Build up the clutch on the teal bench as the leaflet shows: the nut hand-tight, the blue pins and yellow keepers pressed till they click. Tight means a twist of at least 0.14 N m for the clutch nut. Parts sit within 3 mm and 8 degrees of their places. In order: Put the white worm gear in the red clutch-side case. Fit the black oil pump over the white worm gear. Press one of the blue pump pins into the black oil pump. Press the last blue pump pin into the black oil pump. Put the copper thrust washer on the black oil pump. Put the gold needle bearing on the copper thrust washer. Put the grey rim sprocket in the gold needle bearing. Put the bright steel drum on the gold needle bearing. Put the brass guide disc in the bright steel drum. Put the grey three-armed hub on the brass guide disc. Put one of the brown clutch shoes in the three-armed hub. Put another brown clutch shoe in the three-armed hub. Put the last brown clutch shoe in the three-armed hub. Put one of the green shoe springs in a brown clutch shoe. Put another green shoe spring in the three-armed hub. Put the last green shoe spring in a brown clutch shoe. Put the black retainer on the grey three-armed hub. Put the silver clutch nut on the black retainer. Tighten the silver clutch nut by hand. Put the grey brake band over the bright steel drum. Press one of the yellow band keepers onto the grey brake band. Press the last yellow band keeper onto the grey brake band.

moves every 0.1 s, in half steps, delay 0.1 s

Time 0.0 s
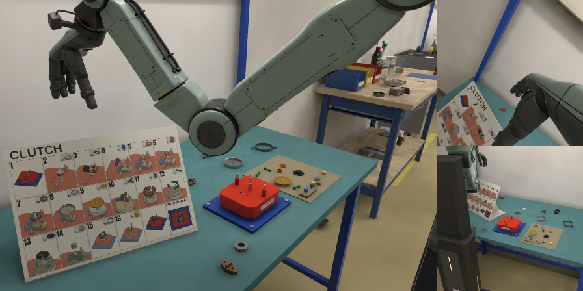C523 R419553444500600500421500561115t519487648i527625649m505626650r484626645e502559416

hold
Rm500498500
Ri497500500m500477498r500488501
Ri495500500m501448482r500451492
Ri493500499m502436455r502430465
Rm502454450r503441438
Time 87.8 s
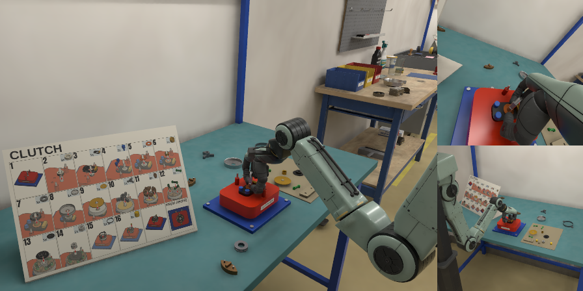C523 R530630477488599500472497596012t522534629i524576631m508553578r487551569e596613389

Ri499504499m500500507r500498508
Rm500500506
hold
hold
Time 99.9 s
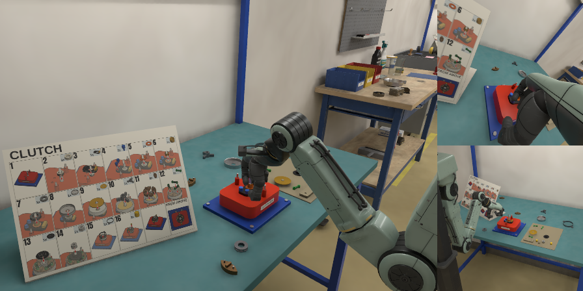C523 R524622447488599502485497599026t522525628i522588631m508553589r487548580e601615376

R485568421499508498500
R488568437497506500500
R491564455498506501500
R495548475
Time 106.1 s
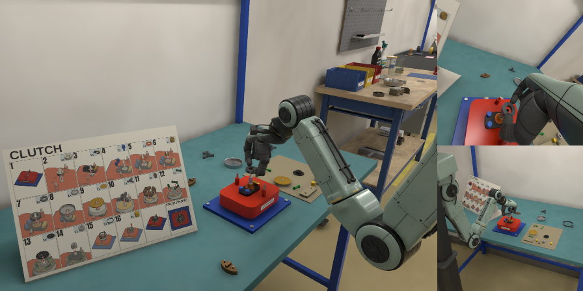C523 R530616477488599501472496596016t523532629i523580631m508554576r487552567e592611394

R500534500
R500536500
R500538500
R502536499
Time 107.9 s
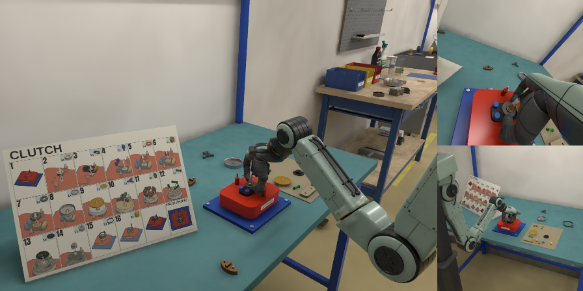C523 R530628477488599501472496596021t523529629i523583631m508554576r487552567e596613388

Rm500500507r500497508
Rm500500507r500497508
Rm500500507r500499506
Rm500499506r500500504
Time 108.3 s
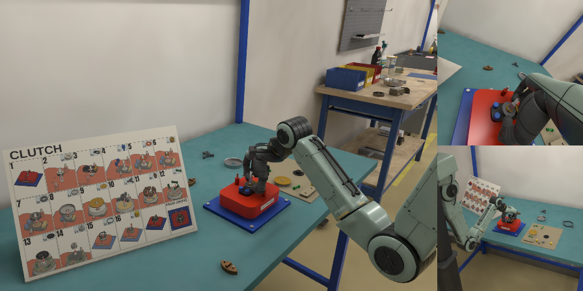C523 R530628477488599501472496596024t523527629i522586631m508553583r487548575e596613388

Rr500500503
hold
R500498500
R500490500
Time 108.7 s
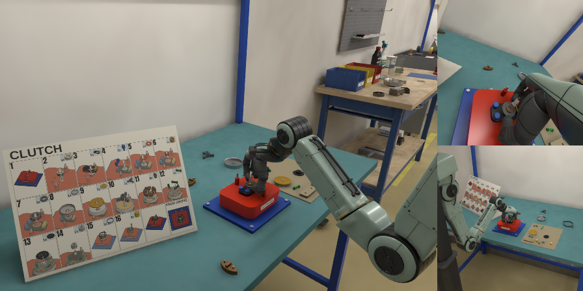C523 R530628477488599501472496596023t523527629i522586631m508552589r487548580e596613388

R500480500
R500466500
R500450503t500499500i500501500
R497426515t499495501i499505500
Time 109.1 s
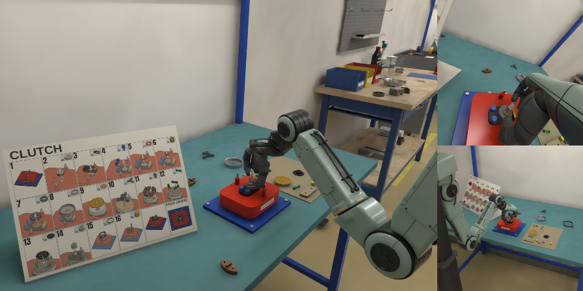C523 R530622477487599501472496596023t523527629i522586631m508552589r487548580e595612390

R496410532499502498500t497492507i498508506
R493420553499504498500t496490512i497510512
R490444572497506500500t497490515i498510516
R489484583497506500500t500491513i500506512
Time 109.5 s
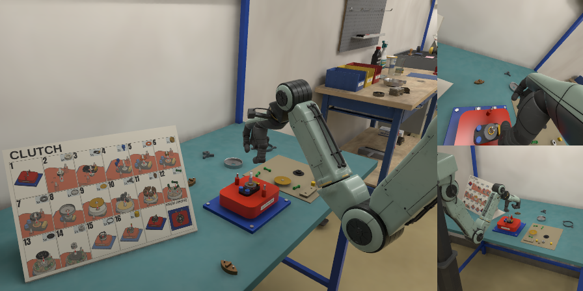C523 R528604488488599500475497597041t519515641i519599644m508552589r487548580e584605407

R489518589500506500500t503491507i501508506
R487540593500508500500t502490503i500508502
R487548595500510500500t503493501
R487550595501508502500t501496500
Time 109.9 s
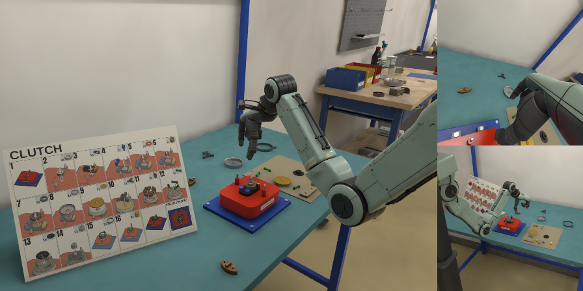C523 R525611509488599499481499598058t521504649i519609650m508552589r487548580e581599418

R488550597501508502500t498499500
R489548591501508502500
R489544586503508500500
R490542577503508500500
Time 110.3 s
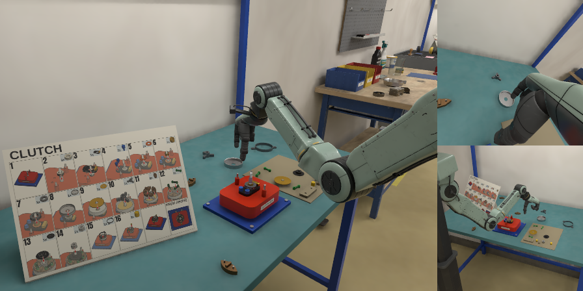C523 R523621530488599498486501599059t520503649i519609650m508552589r487548580e577590429

R491538569503506500500
R491536563503506500500
R493538556
R494542548501504502500
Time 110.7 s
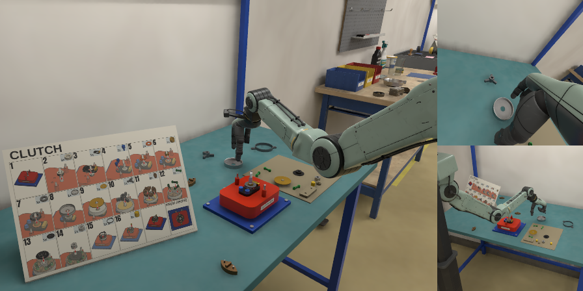C523 R521628542489599498490501599059t520503649i519609650m508552589r487548580e575583437

R496544538501504502500
R497538524
R498530507503502500500
R497516500
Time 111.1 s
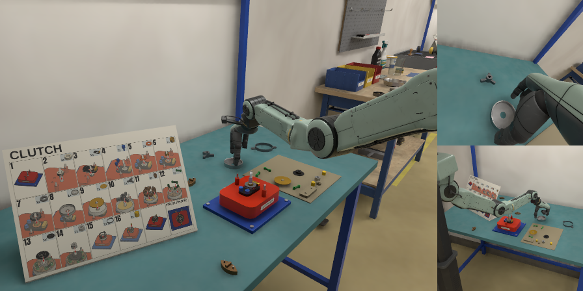C523 R520637550488599498492501600059t520503649i519609650m508552589r487548580e572573445

R499506498
hold
hold
hold
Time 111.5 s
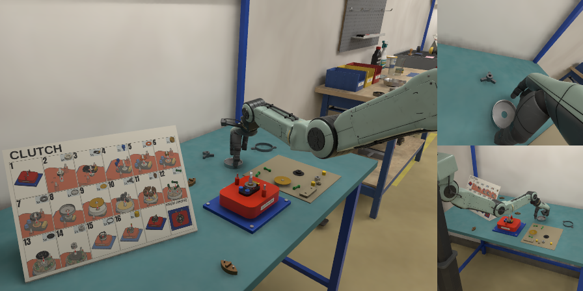C523 R520638550488599499492500600059t520503649i519609650m508552589r487548580e572574444

hold
hold
R500508500501500502500
R501518502
R503520500
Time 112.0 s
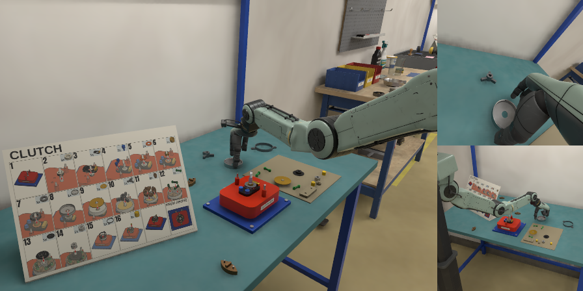C523 R520640550488599499492500600059t520503649i519609650m508552589r487548580e572574444

R500514500
R500510500
hold
hold
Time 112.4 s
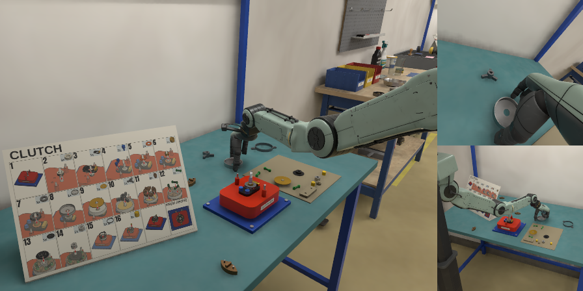C523 R520642550488599499492500600058t520503649i519609650m508552589r487548580e572573445

Rt500501500i500499500
Rt500504500i500495500
hold
Rt500504500i500495500
Rt500504500i500495498
Rt500504500i500495496
Rt500504499i500494492
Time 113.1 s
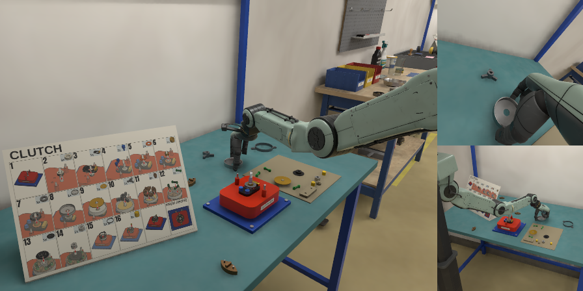C523 R520642550488599499492500600049t520508649i519600648m508552589r487548580e572573445

Rt500504497i500500501
Rt500504498i500499501
Rt500507501i501494502m500500498r500500498
Rt500509502i501487498m500500496r500500496
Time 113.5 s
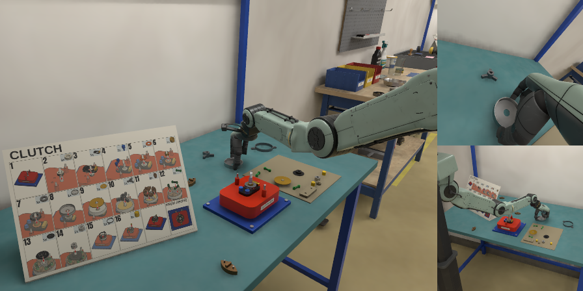C523 R520642550488599499492500600046t520511647i519600647m508552589r487548579e572573445

Rt500511501i501486498
Rt500513500i501487496m500500496r500500496
Rt501513500m500500496r500500497
Rm500500496r500500497
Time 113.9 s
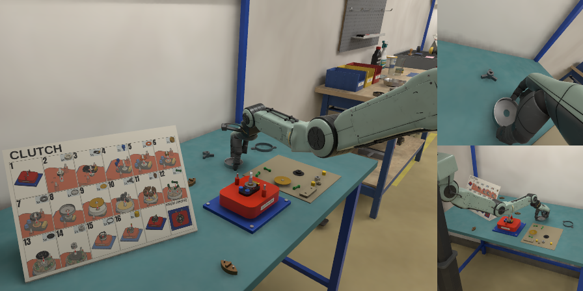C523 R520642550488599499492500600046t519510649i519598645m508552584r487548575e572573445

Rm500500496r500501497
hold
R500500500m500500496r500501497
R499494498
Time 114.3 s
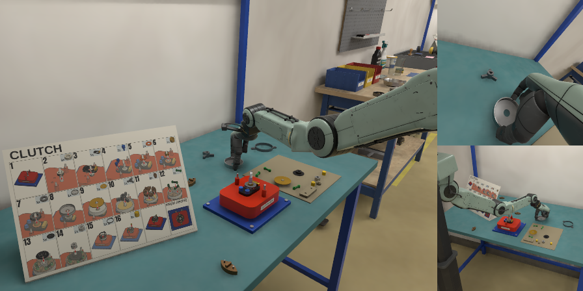C523 R520642550488599499492500600046t520510649i519597644m508553579r487549571e572573445

R499486498t500514499m500501497r500501497
R500476500
R502468499
R501456486i502489499m500501499r500502499
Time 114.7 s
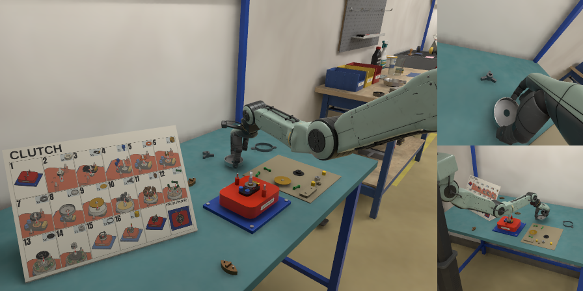C523 R520638550488599499492500600046t519510649i519597644m508553576r487550568e573575444

R502448472500498500500
R505452456500496500500
R506458442500494500500
R508464435499494498500
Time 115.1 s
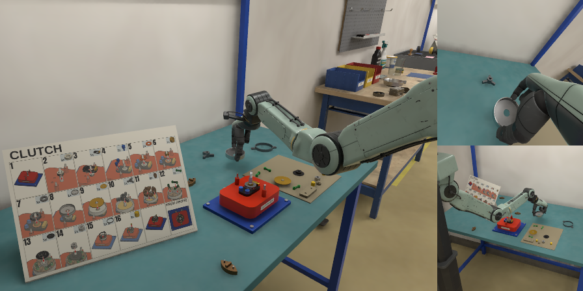C523 R521628542487599500490499600046t519511649i520598645m508554575r487552567e575581438

R510464428497494500500
R509462418497492500500
R509460413499492498500
R510456410497492500500
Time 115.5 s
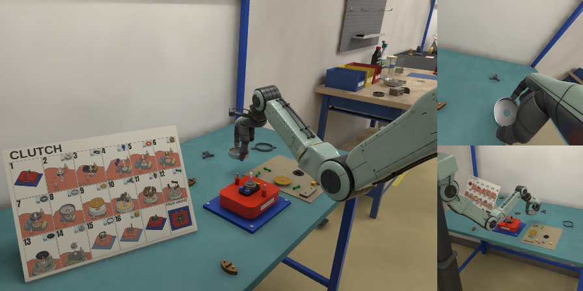C523 R523619523488599500485498599046t519511649i520598645m508554575r487552567e579595424

R510456407497492500500
R508458408496492498500
R510458410496492498500
R510456410497490500500t502513500
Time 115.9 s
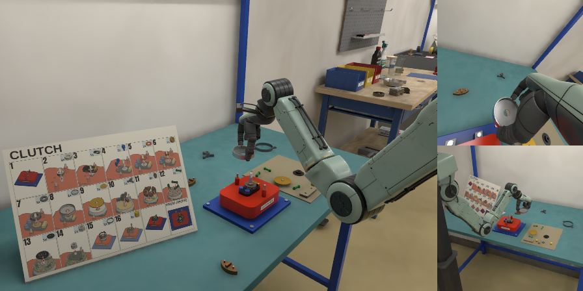C523 R526610505488599499480499598046t519511649i520598645m508554575r487552567e581600417

R510464407497490500500
R511472406496492498500
R509494416496492498500
R506518434
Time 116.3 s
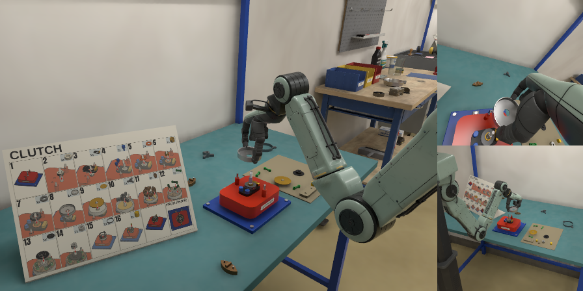C523 R528603485488599498474499597046t520511649i520598645m508554575r487552567e584605407

R503528458497496500500
R502526480
R500516494
R500506500
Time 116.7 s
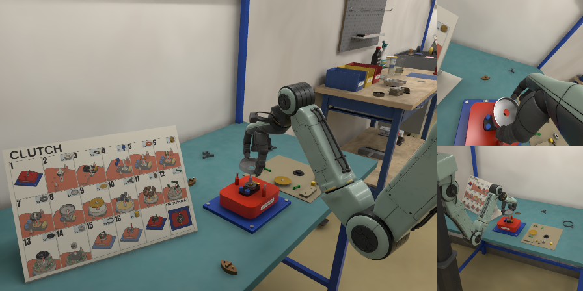C523 R529609477488599497472500596046t520511649i520598645m508554575r487552567e588609399

hold
hold
hold
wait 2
R500500500499500498500
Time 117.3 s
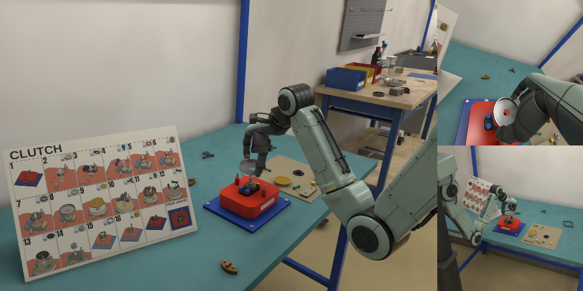C523 R529609477488599496472500596046t520511649i520598645m508554575r487552567e588609399

R498502501496500498500
R500504503495500497500
R501504504495500497500
R500512503
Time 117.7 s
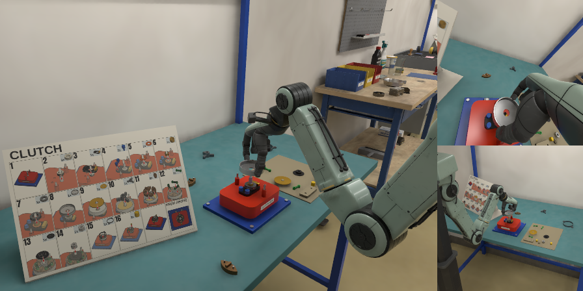C523 R529610477490599493472504596046t520511649i520598645m508554575r487552567e587608401

R500522500
R502528499
R500530500
R500530500
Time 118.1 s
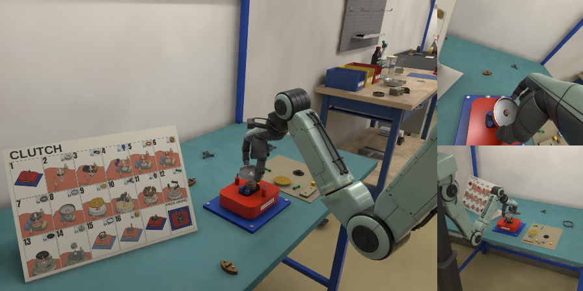C523 R529616477490599492472505596046t520511649i520598645m508554575r487552567e589609398

R500530500
R500526500
R502520499
R502510499
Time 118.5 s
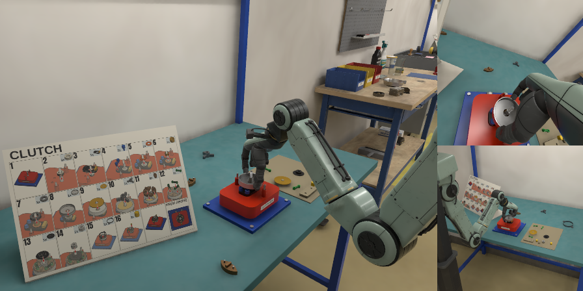C523 R529622477490599493472505596046t520511649i520598645m508554575r487552567e591610396

hold
R500500500
hold
R500502500t502510499i501492499
Rt500503500i500497500
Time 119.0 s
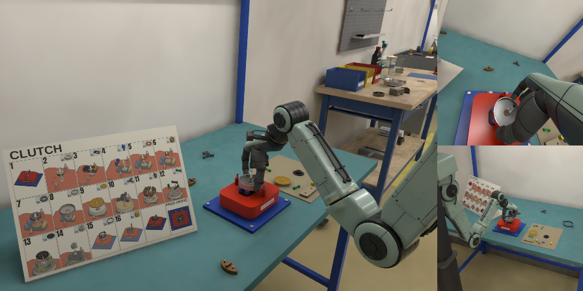C523 R529622477490599493472504596046t520511649i520598645m508554575r487552567e591610395

Rt500500501i500500501
Rt500499501i500501502
Ri500501503
Rt501499500i500501503
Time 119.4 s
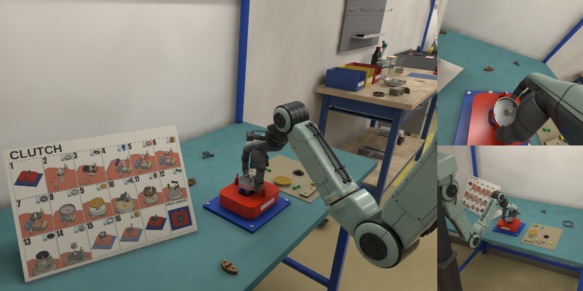C523 R529623477490599493472504596049t521509650i520600646m508554575r487552567e591610395

Rt501497500i501502504
Rt499496499i500505502m500499504r500498503
Rm500498508r500497507
Rt498500499m500498509r500497508
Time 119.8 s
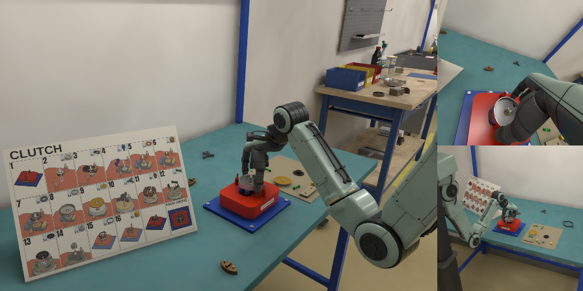C523 R529623477490599493472504596054t521506649i520604650m508553578r487551569e591610395

Rm500499508r500498507
Ri500501500m500500506r500500505
Rr500500504
R500494500m500501502
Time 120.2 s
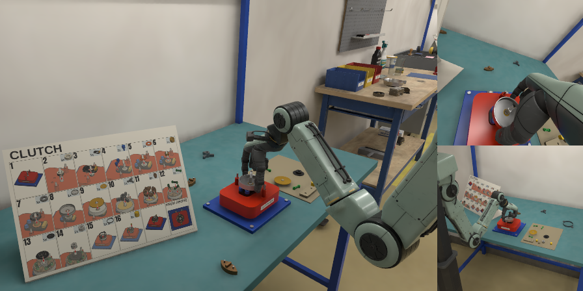C523 R529623477490599493472504596053t519506648i520606650m508552588r487548578e591610395

R500474500
R503454503t500503500i500498500m500500501
R512448516500502500500t501505499i500494498
R525454532500506500500t501508494i500491492
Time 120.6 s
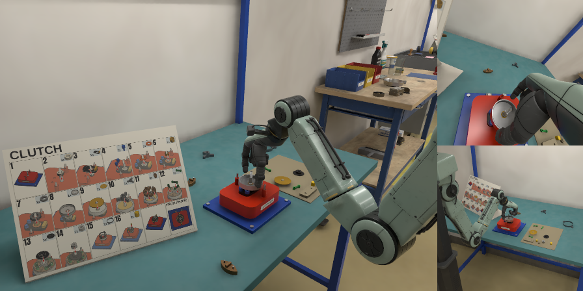C523 R529617478490599493472504596053t519507648i520606650m508553589r487548579e590609398

R540474550501508502500t501511485i501490486
R552498564503510500500t502511482i502491483
R556524568503512500500t501504490i501497492
R554542569504512502500t501504494i501496495
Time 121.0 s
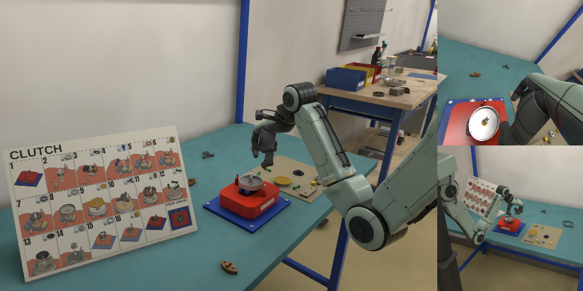C523 R539612490489599495479503598031t522522632i521591633m508552590r487548579e591607406

R552550566506512500500t501504497i500500501
R552554564506512500500t500507497i500497501m500500498r500500498
R549560560506510500500t500500499i501498499m499500500r500500501
R545564556506510500500t499497502i500499499r500500501
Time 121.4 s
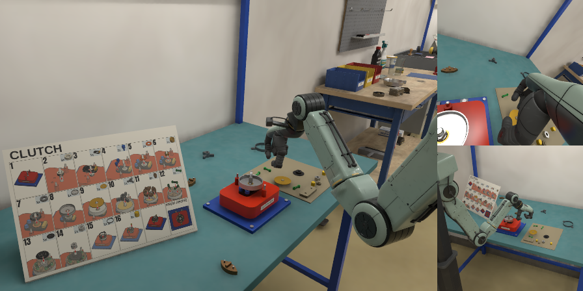C523 R551623505488599498487500599025t522527628i522589633m508552589r487548579e595607407

R535564544506508500500t500501500i501496497m500500498r500500498
R522560529504506499500t500499500i500500499m501500500r499500500
R510546512r500500501
R503530500m500500502r500500502
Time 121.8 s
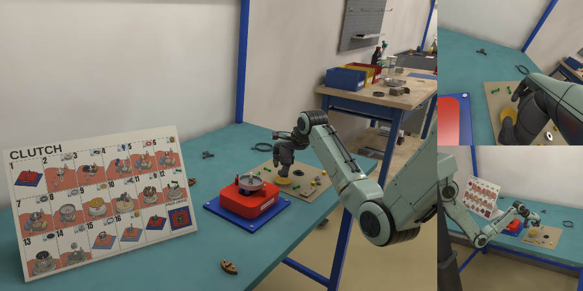C523 R557637514488599500492499600025t522525629i522587630m508552588r486548579e598608407

R499516498t499496503i499505503
R499506498t499496503
hold
hold
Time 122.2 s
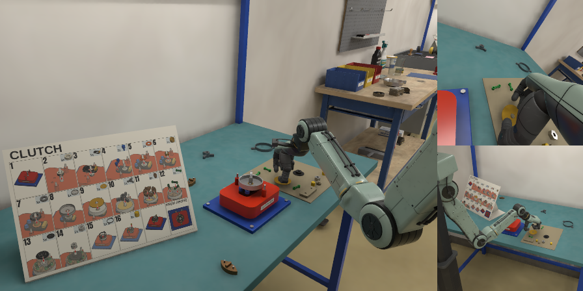C523 R557640514488599501492498600031t521522631i521591633m508552590r486548580e598608406

hold
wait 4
R501512502
R503524500
R510520502500500503500
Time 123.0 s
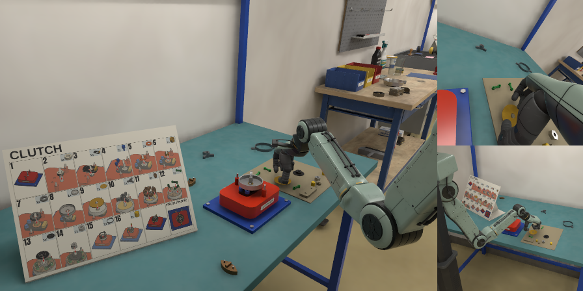C523 R558641514488599501492498600032t521521632i521592633m508552590r486548580e598609405

R517512501
R521506500500500500500
R518502500
R511500501
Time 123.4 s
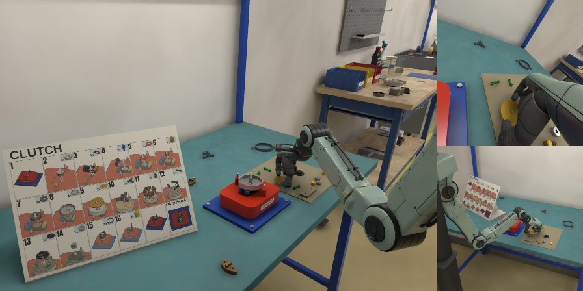C523 R561644515487599501492498600033t521521632i521592633m508552590r486548580e600609404

hold
Rt500500501
Rt500501500i500499500
Rt500503499i500497500m500500499r500500499
Rt501505498i501495499m500500496r500500496
hold
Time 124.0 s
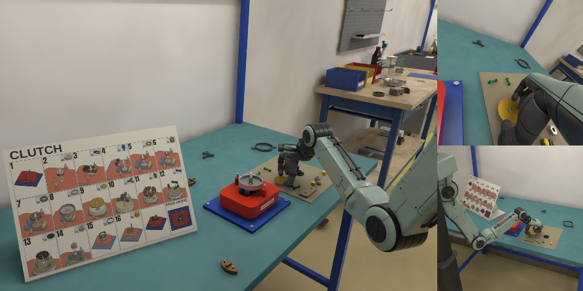C523 R562644515487599501492498600032t521521632i521591633m508552589r486548580e600609404

Rm500500496r500500496
Rt500505499m500500496r500500497
Ri500495499m500500496r500500497
Rm500500496r500501497
